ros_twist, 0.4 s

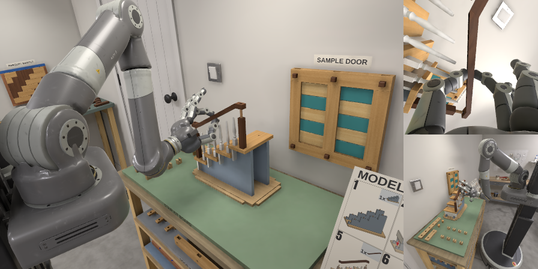R 547 219 307, 95 26 15, -25 45 86, 6, tips 0 -16 175, 30 95 176, 0 13 177, -30 94 176. Base. Camera 93 -557 647, 43 81 -41, 86 -50 -11

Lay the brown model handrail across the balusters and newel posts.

twist: {linear: {x: 0.001, y: 0.000, z: -0.023}, angular: {x: 0.00, y: 0.00, z: -0.02}}
gripper: {position: 0.000}
thumb: {thumb_x: 0.000, thumb_y: 0.000, thumb_z: 0.000}
index: {index_x: 0.000, index_y: 0.000, index_z: 0.000}
middle: {middle_x: 0.000, middle_y: 0.000, middle_z: 0.000}
ring: {ring_x: 0.000, ring_y: 0.000, ring_z: 0.000}
cmd_vel: {linear: {x: 0.000, y: 0.000}, angular: {z: 0.000}}
